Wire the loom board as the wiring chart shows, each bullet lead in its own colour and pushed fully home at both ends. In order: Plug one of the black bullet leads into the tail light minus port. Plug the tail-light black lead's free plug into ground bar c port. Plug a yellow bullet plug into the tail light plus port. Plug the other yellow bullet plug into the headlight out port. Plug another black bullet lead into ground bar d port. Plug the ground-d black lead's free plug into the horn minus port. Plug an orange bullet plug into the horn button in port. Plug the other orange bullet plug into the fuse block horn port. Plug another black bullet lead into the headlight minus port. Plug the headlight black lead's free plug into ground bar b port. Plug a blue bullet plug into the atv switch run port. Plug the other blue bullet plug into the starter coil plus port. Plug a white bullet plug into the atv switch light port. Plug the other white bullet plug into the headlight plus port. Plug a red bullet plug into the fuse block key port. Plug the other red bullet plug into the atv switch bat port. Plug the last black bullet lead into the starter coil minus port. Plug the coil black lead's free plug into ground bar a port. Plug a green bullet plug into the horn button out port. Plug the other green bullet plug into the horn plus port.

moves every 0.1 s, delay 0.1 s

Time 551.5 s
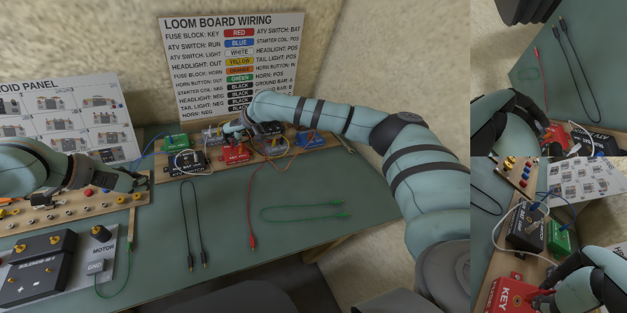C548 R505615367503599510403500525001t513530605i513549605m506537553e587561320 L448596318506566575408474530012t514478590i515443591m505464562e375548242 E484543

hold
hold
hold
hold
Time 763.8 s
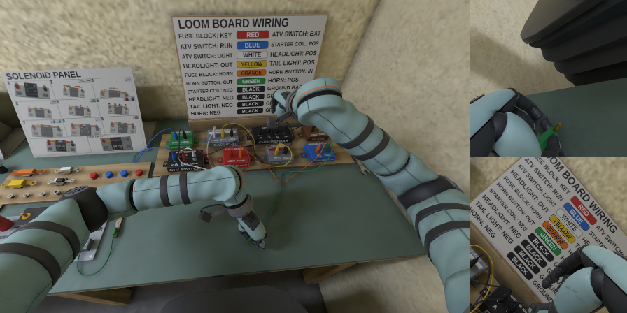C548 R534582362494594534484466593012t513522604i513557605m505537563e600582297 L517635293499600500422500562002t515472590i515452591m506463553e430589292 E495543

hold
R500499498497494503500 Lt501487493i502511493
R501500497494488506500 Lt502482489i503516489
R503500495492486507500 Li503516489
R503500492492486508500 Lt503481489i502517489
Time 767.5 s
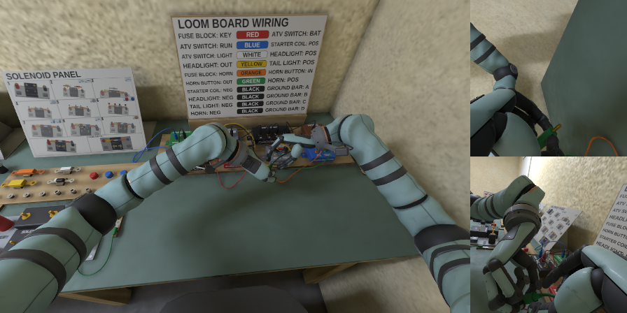C548 R532601334446577465422471555012t513522604i513557605m505537563e608598278 L529609332550571550429500571000t514470590i516453591m506463553e432592291 E495543

R497503497
hold
hold
hold
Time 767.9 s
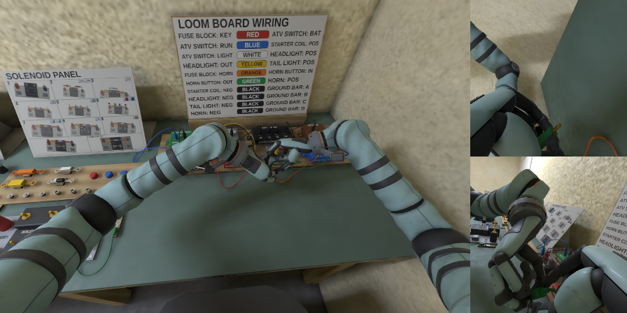C548 R531604333447577465422471555012t513522604i513557605m505536562e608600277 L529609332550571550429500571000t515471590i516453591m506463553e432592291 E495543

R496499499t500505500i500495500
R494499499
R495499498i500495500
Rt500504500i501494500
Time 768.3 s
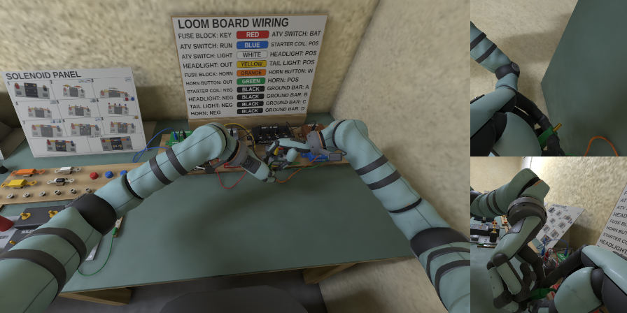C548 R530604333447577465422471555007t513526604i513553605m506536561e607600277 L529609332550571550429500571000t515471590i516453591m506463553e432592291 E495543

Rt500504500i501494500
Rt500504500i500499500
Rt500504500
Rt500502500i501495499
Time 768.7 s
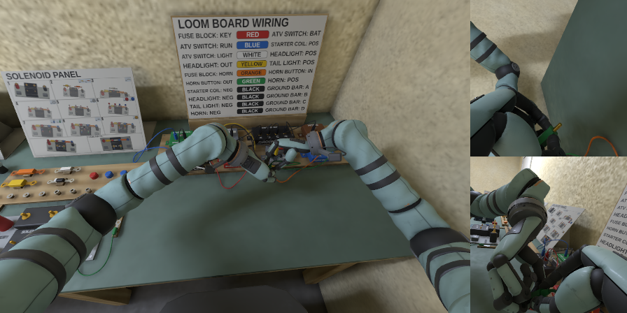C548 R530604333447577465422471555002t513529605i513551606m505536561e607600277 L529609332550571550429500571000t516471590i516453591m506463553e432592291 E495543

Rt500506498i501489497m500500499
Rt501510496i503485495m500500497
Rt501512495i503483494
Rm500500497
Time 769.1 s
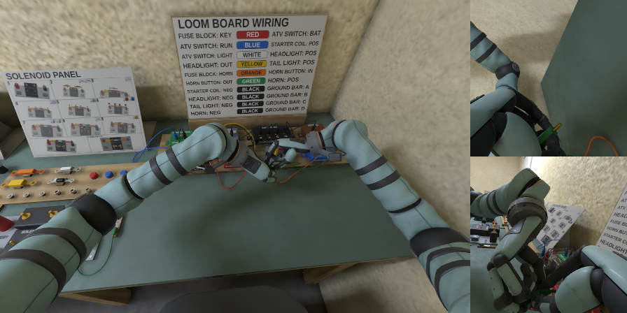C548 R530604333447577465422471555000t513530604i514549606m506537560e607600277 L529609332550571550429500571000t515470590i516453591m506463553e432592291 E495543

Rm500500497
hold
Rm500500497
Lt503486492i503513492
Lt501495498i501505498
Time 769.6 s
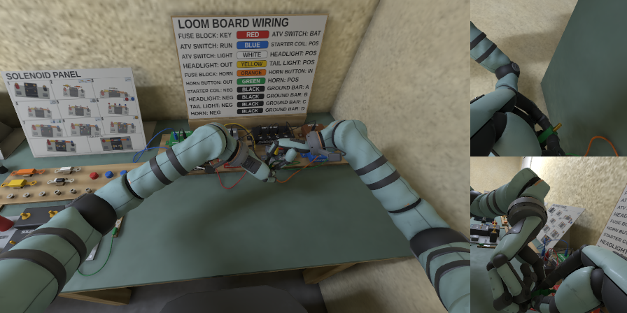C548 R530604333447577465422471555000t513530604i514548606m506537556e607600277 L529609332550571550429500571000t515470590i516453591m506463553e432592291 E495543

Rm500500498 Lt500501500i500500501
Lt500501500i500499500
Lt500502499i500499499
Lt500502500i500499499
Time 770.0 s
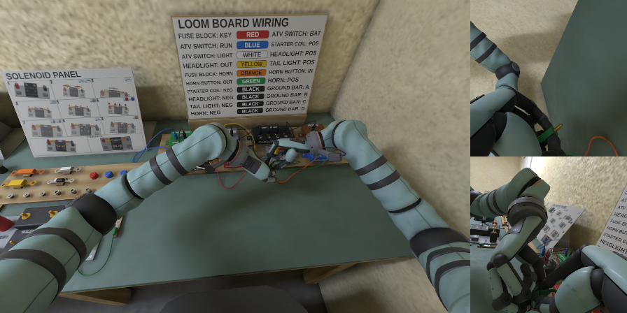C548 R530604333447577465422471555000t513529604i514548606m506537554e607600277 L529609332550571550429500571003t515472590i515451592m506463553e432592291 E495543

Rm500501499 Lt499506500i499495499m500500501
Lt499506501i499492500m500501505
Lt499504501i499492500m500500505
Li499496500m500500505
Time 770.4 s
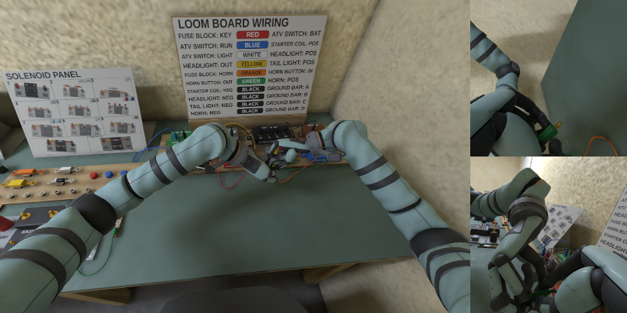C548 R530604333447577465422471555001t512529604i514548606m506538553e607600277 L529609332550571550429500571009t515477590i515446591m506463554e433592291 E495543

Li500499500m500500505
Li500501500
hold
hold
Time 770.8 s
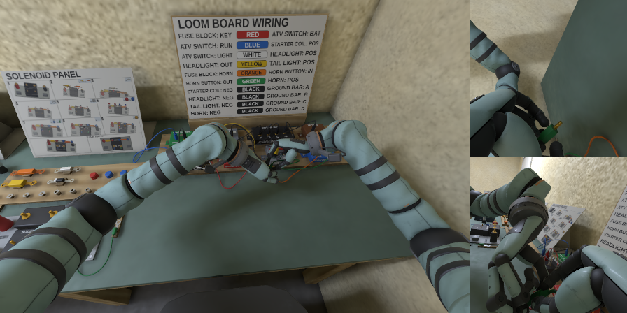C548 R530604333447577465422471555001t512529604i514547606m506538553e607600277 L529609332550571550429500571013t514478591i514442591m506463561e433592291 E495543

R500497500 L498498498
R504492504501502498500 L493497494
R509486508502505495500 L485496491
R515483513502508492500 L475492489m500500501
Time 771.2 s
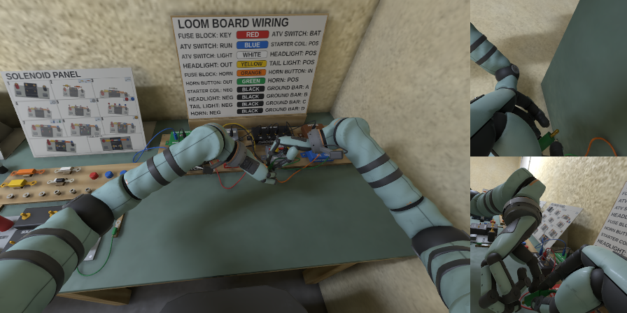C548 R531602335448578466422472557001t512529604i514547606m506538553e607599278 L527608331550571550429500571013t514478591i514443591m506463562e431592290 E495543

R519484518503511489500e509482508 L467487489
R523486524503512488500 L461484493
R527488528503512488500 L457481498
R531491531503511488500 L456478503
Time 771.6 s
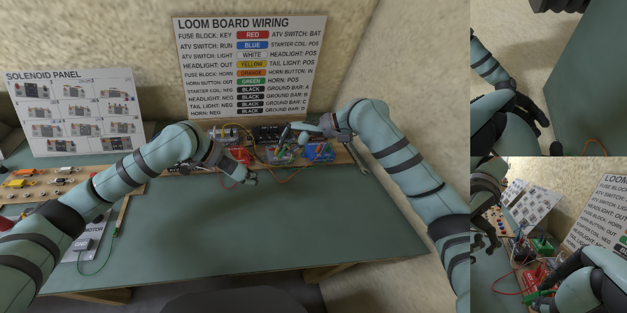C548 R541597345456587477429482568001t512529604i514547606m506538553e612591281 L512603328550571551429499571012t514478591i514443591m506463563e419591287 E495543

R532493533504511488500 L461478506
R533495533504511489500 L476485504
R533498533503511489500
R533500534503511489500
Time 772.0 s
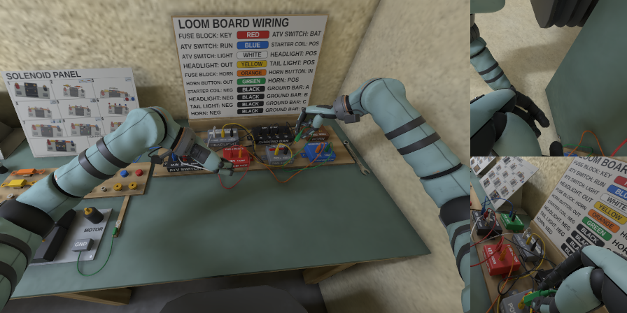C548 R556595360469594487439490578001t512529604i514547606m506538553e615582285 L499596330550571550429500571012t514478591i514443591m506463563e408585284 E495543

R533501534503510489500
R532503534503510489500
R531504534503511488500
R531507533504511488500
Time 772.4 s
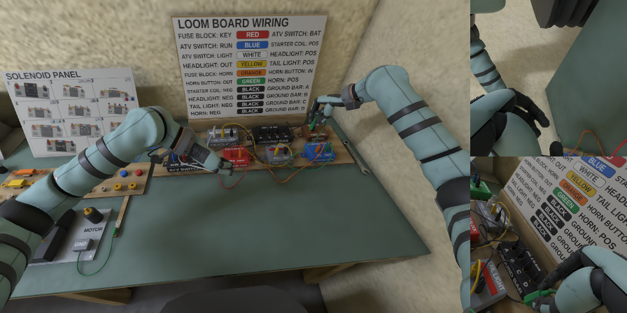C548 R571596376483598494451496587001t512529604i514547606m506538553e612576291 L499596330550571550429500571012t514478591i514443591m506463563e407585284 E495543

R530510533504511488500
R528513531504512487500
R526516529504512487500
R523520525503509489500
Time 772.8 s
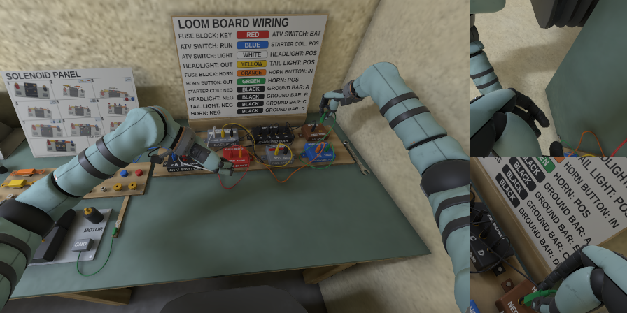C548 R585602390500600500466500594001t512529604i514547606m506538553e606572297 L499596330550571550429500571012t514478591i514443591m506463563e407585284 E495543

R520523522502507492500
R513526515
R507525508502501498500
R502515502
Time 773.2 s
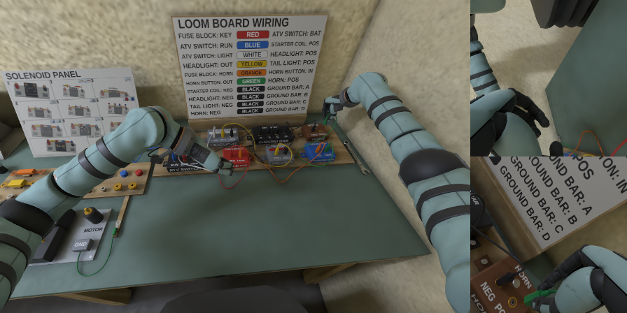C548 R594612399509600502474500597001t512529604i514547606m506538553e598571303 L499596329550571550429500571012t514478591i514443591m506463563e407585284 E495543

hold
hold
R499498498
hold
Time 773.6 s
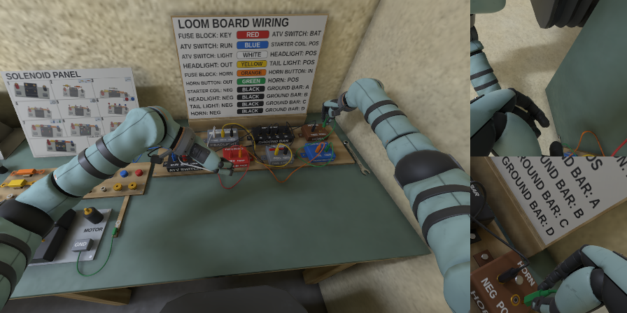C548 R594615400510599503474499597001t512529604i514547606m506538553e596572303 L499596329550571550429500571012t514478591i514443591m506463563e407585284 E495543

R498499499
R497502499
R495506499
R496505499
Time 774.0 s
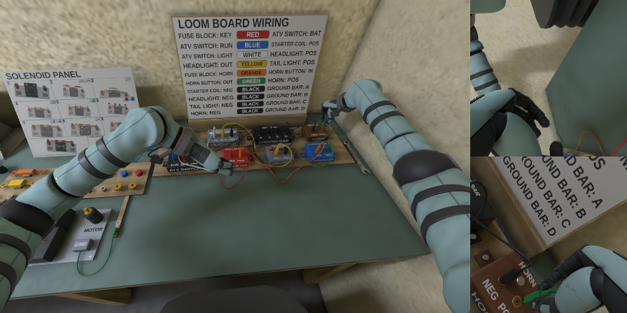C548 R593616400510599503474499597001t512529604i514547606m506538553e595572303 L499596329550571550429500571012t514478591i514443591m506463563e407585284 E495543

R498503499
R499502498
R499503498
R499503498
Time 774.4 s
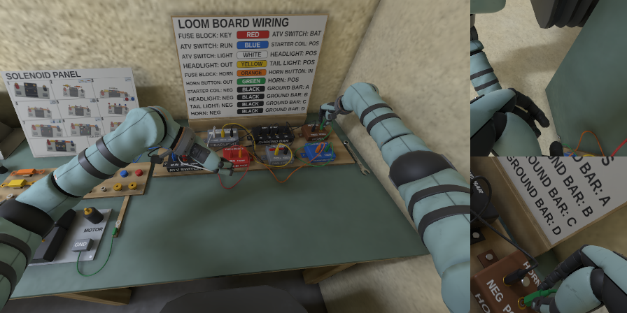C548 R593619400510599503474499597001t512529604i514547606m506538553e594573304 L499596329550571550429500571012t514478591i514443591m506463563e407585284 E495543

R500504498
hold
hold
L500499500
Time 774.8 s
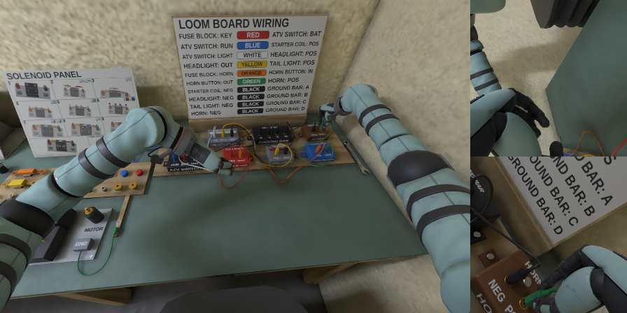C548 R593620401510599503474499597001t511529604i514547606m506538553e594573304 L499596330550571550429500571012t514478591i514443591m506463563e408585285 E495543

hold
Rt503515495i502484493
R501502497t503517494i502482492
R502503496t503518494
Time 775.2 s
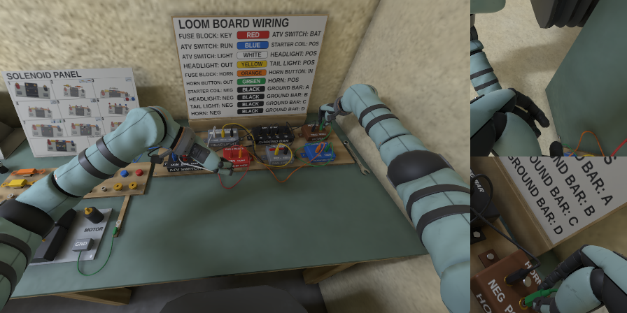C548 R593620401510599503474499597001t511529604i514547606m506538553e594573304 L499596330550571550429500571012t514478591i514443591m506463563e408585285 E495543

R502504496i502481492
R501506496
R501506497
hold
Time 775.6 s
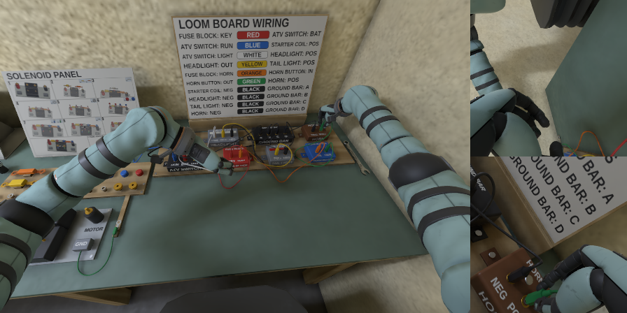C548 R593620400510599504474499597000t509530604i516547606m506538553e595574304 L499596330550571550429500571012t514478591i514443591m506463563e408585285 E495543

hold
hold
R502502498t506516495i501484493
R502499499t505508498i500493497m500499504
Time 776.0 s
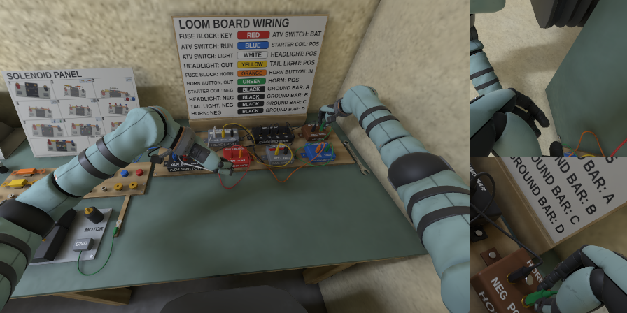C548 R593620400510599504474499597000t508530604i515546606m506538553e594574304 L499596330550571550429500571012t514478591i514443591m506463563e408585285 E495543

R502499499499500500500t504499500i498502499m500498507
R501499498t504495501i495508500m500499506
R502498496499500502500t505495500i497508500m500500506
R502497496499500505500t504496500i498507500m499501507
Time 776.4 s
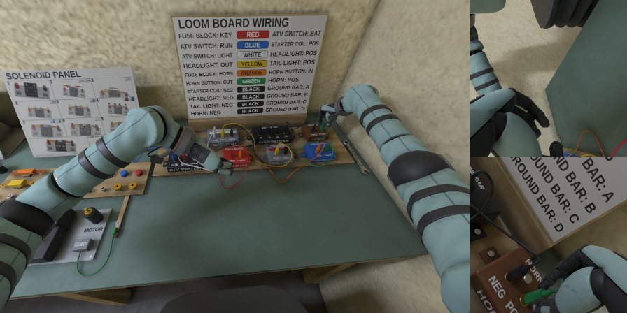C548 R594620400509600503474500597004t511527605i515551605m506536558e594573304 L499596330550571550429500571012t514478591i514443591m506463563e407585284 E495543

Rt501498500i498503500
Ri499500500m499501505
Rt499501500m500501503
Rt499501500i500498500
R499499498500499500500
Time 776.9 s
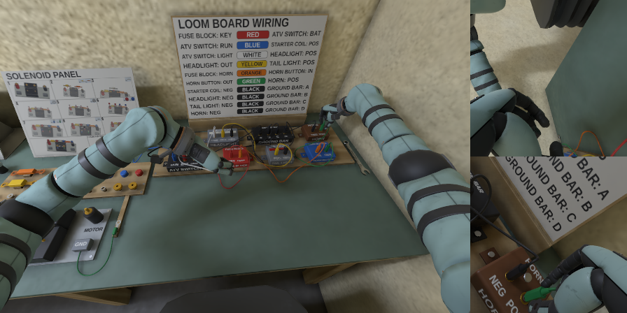C548 R594620400505600502474499597009t513524605i513555605m505537565e594573304 L499596330550571550429500571012t514478591i514443591m506463563e407585284 E495543

R500499498500494500500
R500498498499488500500m500500501
R499498498499485500500m500501500
R498499497500487500500m500500499e473470517
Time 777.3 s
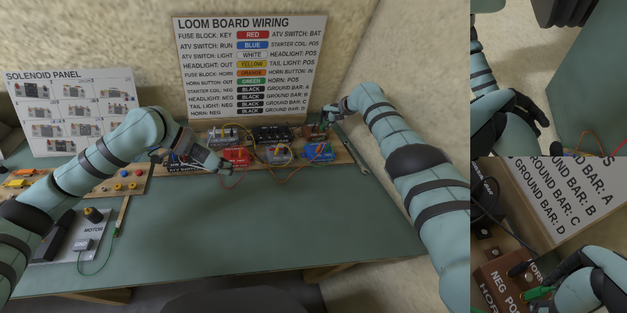C548 R594620400505600502462500593008t513525605i513554606m505537565e591571306 L499596330550571550429500571012t514478591i514443591m506463563e407585284 E495543

R497498495500491500500e483480509
R497498494m500500499
Rm500500499
hold
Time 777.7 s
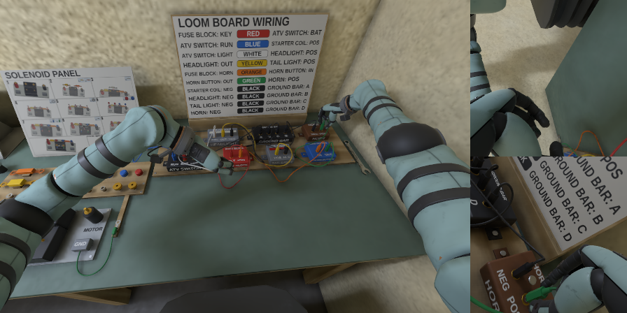C548 R594619399504600502452500588008t513525605i513554606m505537563e585562310 L499596329550571550429500571012t514478591i514443591m506463563e408585284 E495543

hold
hold
hold
R500498497501507499500e521526487
R499498497501514499500
